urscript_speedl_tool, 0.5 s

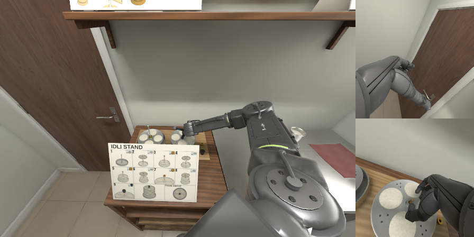R 34 597 537, -28 96 8, 27 0 96, 17, tips 14 18 90, 14 60 92, 6 36 62, -8 34 55, -18 33 50. L -377 82 192, 4 39 92, 100 3 -6, 81, tips 13 10 103, 18 -89 104, 3 -89 105, -11 -90 102, -24 -88 86. Base. Head -35 40. Camera 1605, 0 65 76, 100 0 0

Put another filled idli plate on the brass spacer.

speedl(in_tool([-0.016, 0.006, 0.057, 0.00, 0.00, 0.00]), a=5) # right
rq_move(225) # right
set_thumb([0.002, 0.010, 0.000]) # right
set_index([0.002, -0.010, 0.000]) # right
set_middle([0.000, 0.000, 0.000]) # right
set_ring([0.000, 0.000, 0.000]) # right
set_little([0.000, 0.000, 0.000]) # right
speedl(in_tool([0.000, 0.000, 0.000, 0.00, 0.00, 0.00]), a=5) # left
rq_move(0) # left
set_thumb([0.000, 0.000, 0.000]) # left
set_index([0.000, 0.000, 0.000]) # left
set_middle([0.000, 0.000, 0.000]) # left
set_ring([0.000, 0.000, 0.000]) # left
set_little([0.000, 0.000, 0.000]) # left
set_base([0.000, 0.000, 0.000])
set_head([0.00, 0.00])
